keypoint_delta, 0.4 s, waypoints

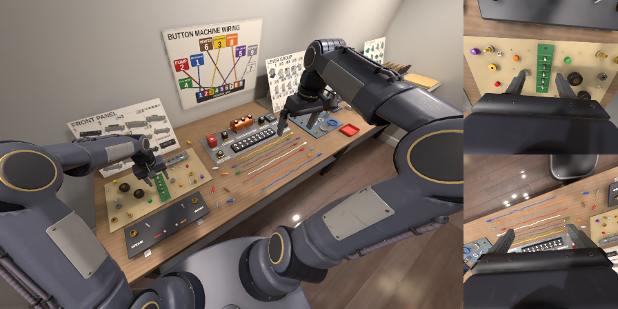R 222 349 423, 0 100 0, -95 0 -31, 110. L -324 593 365, 0 100 -1, -86 0 -51, 62. Base. Camera 704, 0 76 66, 100 0 0

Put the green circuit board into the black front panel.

R500500500 L487550501501501498499501501 B500500500
